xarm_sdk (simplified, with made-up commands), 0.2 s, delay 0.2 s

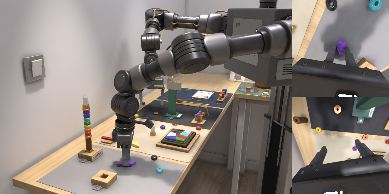R 461 -240 103, 0 0 -100, -95 30 0, 90. L 634 147 20, 1 0 -100, 23 97 0, 29. Base. Camera 732 1073 542, -17 -94 -29, -98 18 -1
right.set_servo_cartesian([461.4, -239.8, 103.0, 179.9, -0.1, -107.3])
right.set_gripper_position(699)
left.set_servo_cartesian([634.4, 147.2, 20.2, 179.9, 0.3, 166.7])
left.set_gripper_position(226)
base.move(0.0, 0.0, 0.0)

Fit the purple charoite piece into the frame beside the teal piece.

right.set_servo_cartesian([461.5, -239.8, 103.0, 179.9, -0.1, -107.3])
left.set_servo_cartesian([620.0, 136.1, 63.1, 179.9, 0.2, 166.6])
left.set_gripper_position(188)
